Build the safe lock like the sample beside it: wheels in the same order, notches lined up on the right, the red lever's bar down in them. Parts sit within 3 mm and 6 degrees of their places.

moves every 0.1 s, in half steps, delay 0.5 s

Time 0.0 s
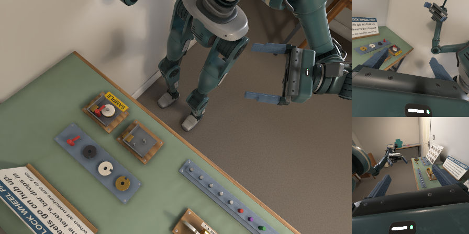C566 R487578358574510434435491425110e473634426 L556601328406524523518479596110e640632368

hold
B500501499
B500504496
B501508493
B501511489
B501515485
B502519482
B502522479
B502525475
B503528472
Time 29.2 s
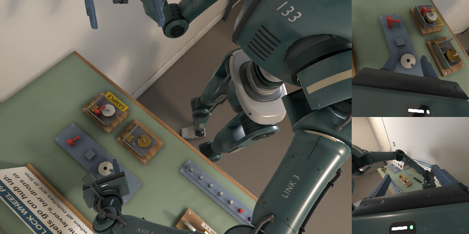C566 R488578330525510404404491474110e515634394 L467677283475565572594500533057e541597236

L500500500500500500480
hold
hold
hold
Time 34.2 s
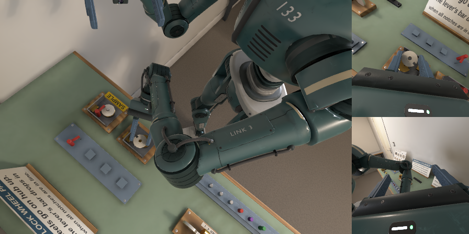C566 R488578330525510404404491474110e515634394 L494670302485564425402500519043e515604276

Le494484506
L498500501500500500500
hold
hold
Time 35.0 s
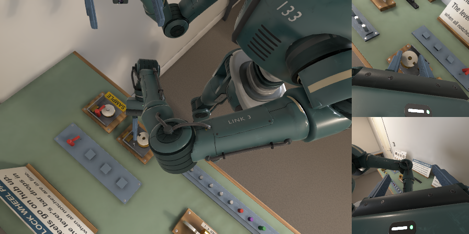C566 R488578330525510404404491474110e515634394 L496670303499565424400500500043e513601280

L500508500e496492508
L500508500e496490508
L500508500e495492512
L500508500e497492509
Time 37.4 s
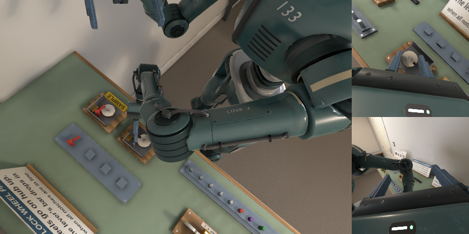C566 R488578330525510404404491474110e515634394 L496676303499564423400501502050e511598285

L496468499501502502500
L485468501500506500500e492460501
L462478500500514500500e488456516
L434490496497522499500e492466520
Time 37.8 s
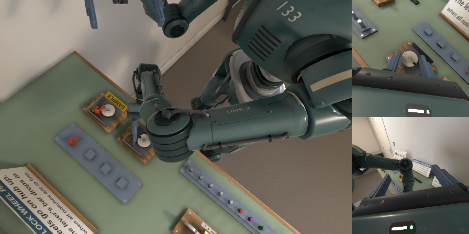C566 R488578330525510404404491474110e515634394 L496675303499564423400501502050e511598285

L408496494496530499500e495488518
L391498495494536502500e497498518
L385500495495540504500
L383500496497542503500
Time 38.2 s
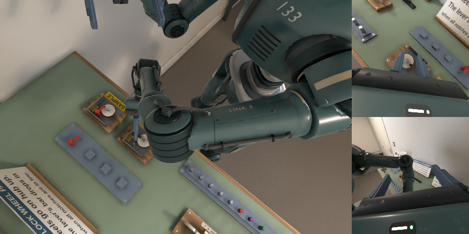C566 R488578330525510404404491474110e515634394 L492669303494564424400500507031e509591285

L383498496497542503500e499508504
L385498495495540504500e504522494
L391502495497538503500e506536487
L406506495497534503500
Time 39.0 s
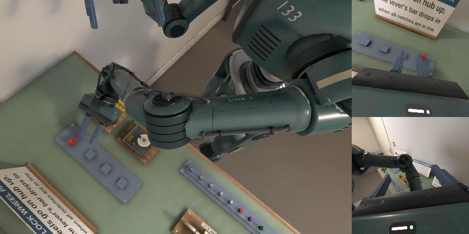C566 R488578330525510404404491474110e515634394 L447668301454559433418500557031e509593288

L500502500
hold
hold
L500500500500506500500
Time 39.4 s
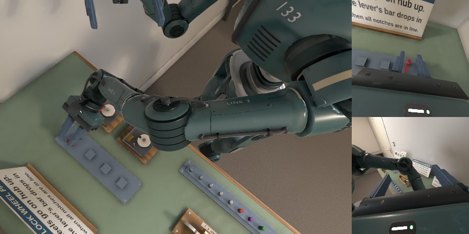C566 R488578330525510404404491474110e514634394 L437670300445557439425499566031e509595289

L500500500500512500500
L497500499499520498500e504496467
L496502499499526498500
L498510501500526500500e507504464
L499518503500520500500
L501528502500510500500
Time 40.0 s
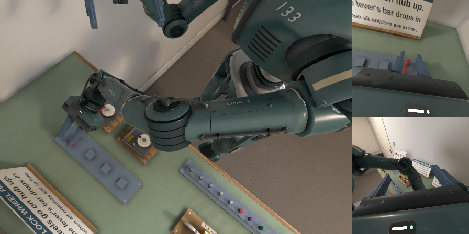C566 R488578330525510404404491474110e514634394 L437670300443557441427499569031e510594287

L500532500
L500526500
L500516500e504518501
L500508500e506516494
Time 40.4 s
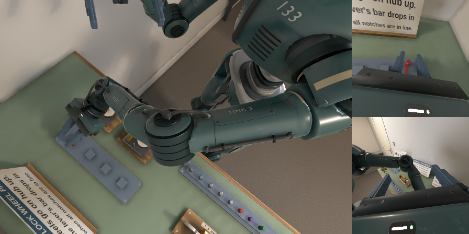C566 R488578330525510404404491474110e515634394 L436671300435558451440500580031e511595280

Le504512494
hold
hold
L500500500500500500478
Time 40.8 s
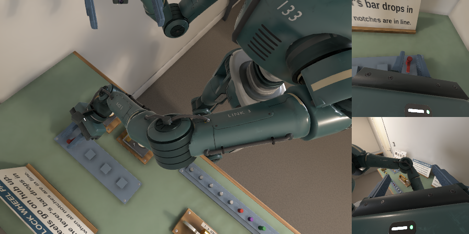C566 R488578330525510404404491474110e515634394 L436677300433558453442500582031e512599282

hold
hold
hold
hold
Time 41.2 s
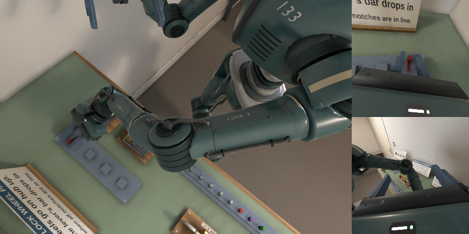C566 R488578330525510404404491474110e515634394 L436677300433558453442500582031e512601281

hold
hold
L500500500500500500490
hold
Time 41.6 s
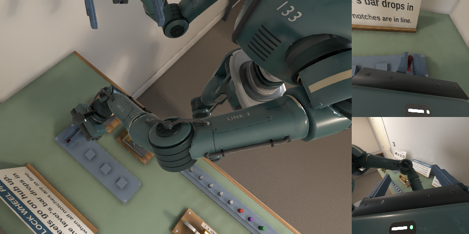C566 R488578330525510404404491474110e515634394 L436677300433558453442500582013e512601281

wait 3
L511488501
L527476500500498500500
L556456499500492500500
L582446499500488500500
L598452498500486500500
L606470497500484500500
L609486498498484501500
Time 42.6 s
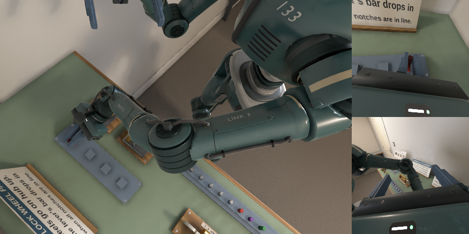C566 R488578330525510404404491474110e515634394 L439675300433558452442500581013e512599278

L607498499498484501500e506512492
L605506500500484500500e505516496
L598510498499486498500
L575510497499490498500
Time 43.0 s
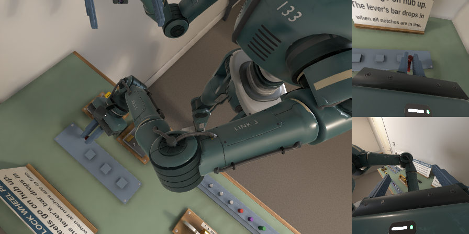C566 R488578330525510404404491474110e515634394 L458666300438558447435499576013e514593270

L548510499500492500500
L523508501
L509504501
hold
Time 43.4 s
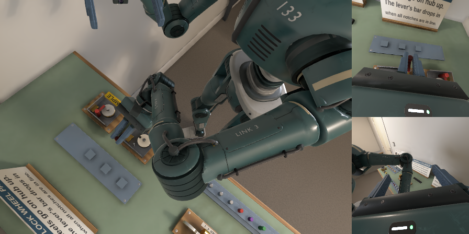C566 R488578330525510404404491474110e515634394 L480666300444558441427500569013e515596268

hold
hold
L500502500
L503506501500498500500
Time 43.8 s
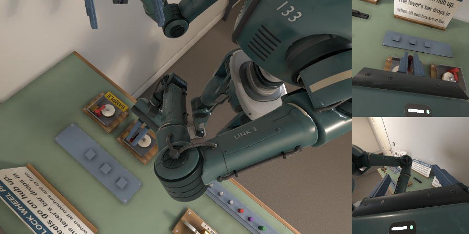C566 R488578330525510404404491474110e515634394 L487667300446557439425500566013e516599268

L504508501
L503508501
L501506502
L501508502499500498500
L500510500
L500512500
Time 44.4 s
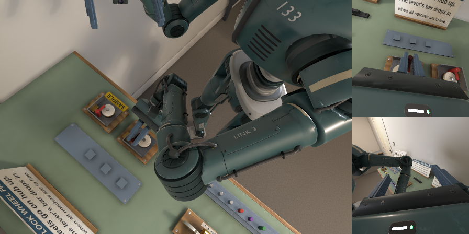C566 R488578330525510404404491474110e515634394 L487668300446558438424500565013e516600268

L502512499500500500500
L502510499
L502510499
L502510499
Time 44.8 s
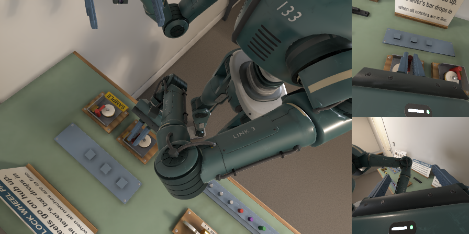C566 R488578330525510404404491474110e515634394 L487670300447558438424500565013e516601269

L502510499
L502510499
L502508499
L502506499
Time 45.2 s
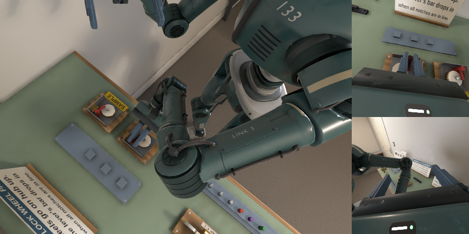C566 R488578330525510404404491474110e515634394 L487672300447557438424500565013e516602270

L503504501
hold
hold
L500500500500500500500
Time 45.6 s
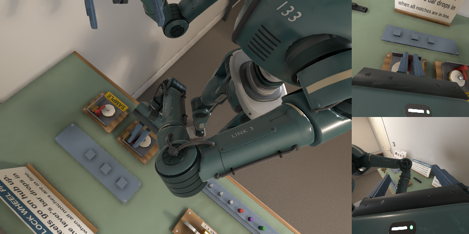C566 R488578330525510404404491474110e515634394 L487674300447557438424500565013e517603270

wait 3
L500500500500500500510
L500500500500500500508
hold
hold
L500496500
L500488500
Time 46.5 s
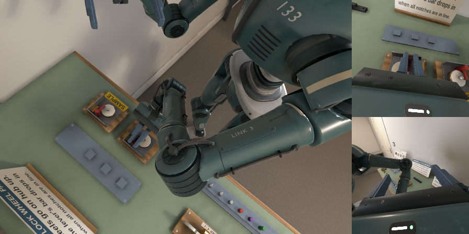C566 R488578330525510404404491474110e515634394 L487674300446557438424500565013e517603270

L503472501500502500500
L506450506500506500500
L512432511500516500539
L520420517500526500500
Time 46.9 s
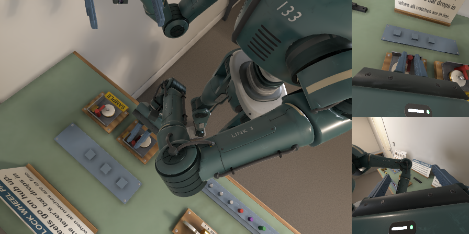C566 R488578330525510404404491474110e515634394 L487674300446557438424500565021e517603270

L526420521500534500500
L528428522500536500500
L526444521500532500500
L519464515500524500500
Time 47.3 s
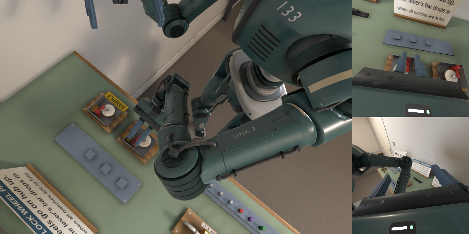C566 R488578330525510404404491474110e515634394 L488664302443557441428500570025e516598267

L511482509498514501500
hold
L501500502500502500500
hold
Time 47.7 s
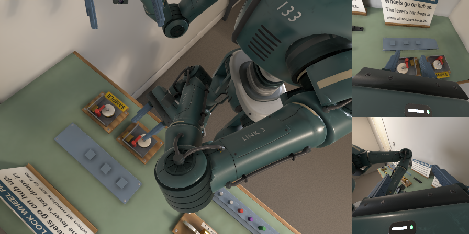C566 R488578330525510404404491474110e515634394 L494649306430558457448500585060e516587263

L500500500
hold
hold
hold
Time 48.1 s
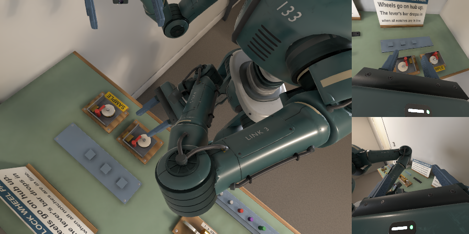C566 R488578330525510404404491474110e515634394 L496647307428557462453500588060e516585262

hold
hold
hold
hold
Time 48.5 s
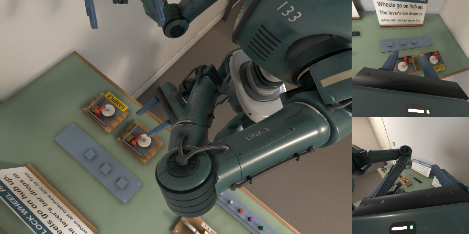C566 R488578330525510404404491474110e515634394 L496647307427557462454500589060e516585262

hold
hold
hold
hold
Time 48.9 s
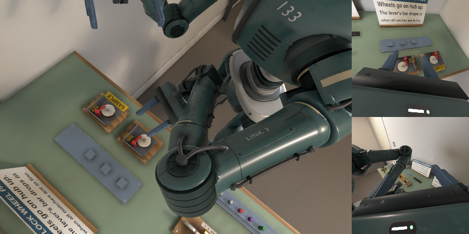C566 R488578330525510404404491474110e515634394 L496647307428557462453500589060e516585262

done
